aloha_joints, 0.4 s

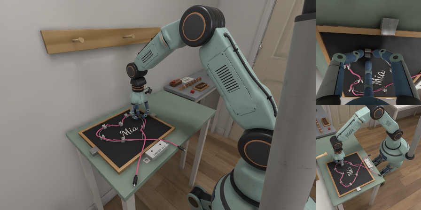R joints 0 25 93 0 51 -154, 505 -4 810, -1 0 -100, -90 44 1, 26, tips 0 -21 146, 18 10 146, -19 11 146. Torso joints 129. Base. Camera -10 448 1271, 56 -66 -50, -75 -66 3
[0.006, 0.429, 1.625, 0.001, 0.893, -2.690, 0.18, 0.000, -0.021, 0.146, 0.018, 0.010, 0.146, -0.019, 0.011, 0.146, 0.129, 0.000, 0.000, 0.000]

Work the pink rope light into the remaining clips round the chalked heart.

[-0.010, 0.368, 1.658, 0.000, 0.921, -2.443, 0.19, 0.000, -0.021, 0.146, 0.018, 0.010, 0.147, -0.019, 0.011, 0.146, 0.129, 0.000, 0.000, 0.000]
